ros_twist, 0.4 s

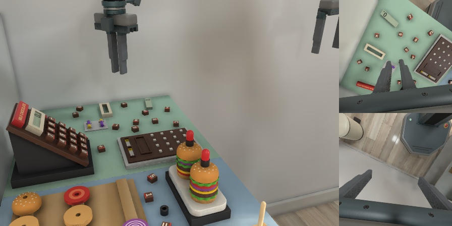R 317 -306 198, 0 0 -100, 0 100 0, 128. L 581 401 178, 0 0 -100, -93 -37 0, 21. Base. Camera -257 807 460, 74 -52 -43, -58 -81 0

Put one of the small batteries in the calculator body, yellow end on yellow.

right_twist: {linear: {x: 0.000, y: 0.000, z: 0.000}, angular: {x: 0.00, y: 0.00, z: 0.00}}
right_gripper: {position: 0.128}
left_twist: {linear: {x: 0.007, y: 0.119, z: -0.210}, angular: {x: 0.00, y: 0.00, z: 1.47}}
left_gripper: {position: 0.021}
cmd_vel: {linear: {x: 0.000, y: 0.000}, angular: {z: 0.000}}
